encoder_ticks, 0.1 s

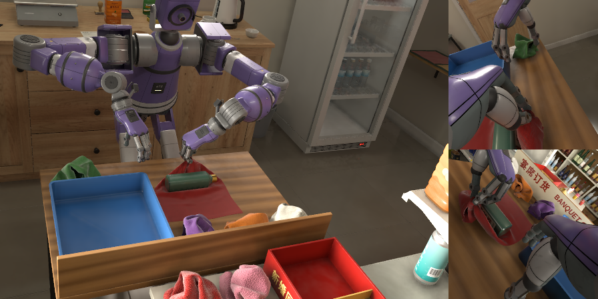R joints 144 72 -113 133 -111 54 -136, 460 -192 114, 0 1 -100, 91 42 1, 85, tips 15 -3 124, 21 96 125, 4 97 125, -13 98 122. L joints 115 31 -85 92 112 -62 -22, 481 -22 91, -27 -5 -96, -17 99 -1, 0, tips 14 -37 124, 20 -51 126, 3 -49 125, -12 -47 122. Torso joints 338. Base. Camera 1686 -533 927, -75 40 -52, 38 91 16
3690,2869,764,3559,782,2666,495,85,15,-3,124,21,96,125,4,97,125,-13,98,122,3360,2402,1083,3091,3320,1345,1803,0,14,-37,124,20,-51,126,3,-49,125,-12,-47,122,338,0,0,2048

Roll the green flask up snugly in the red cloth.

3690,2869,764,3559,782,2667,496,85,15,-3,125,21,97,125,4,97,125,-12,98,121,3368,2431,1065,3190,3247,1389,1847,0,16,-51,119,20,-41,122,4,-47,123,-12,-48,122,338,0,0,2048
